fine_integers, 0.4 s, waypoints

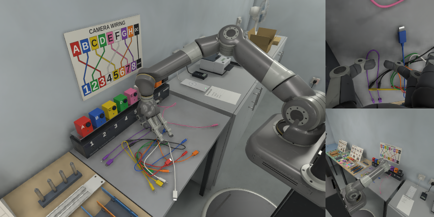R 591 285 870, -11 6 -99, -99 -8 11, 20, tips 0 -23 157, 30 125 157, 0 20 160, -30 125 157. Base. Camera 1 725 1558, 59 -54 -60, -67 -75 1
59126,28543,87037,22771,-21115,-1905,1980,0,-2279,15740,3034,12453,15705,0,2030,16000,-3034,12496,15679,0,0,0

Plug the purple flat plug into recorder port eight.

59135,28548,85526,22782,-21152,-1911,1807,0,-2169,15733,3034,12464,15704,0,1954,16008,-3034,12491,15694,2,0,0
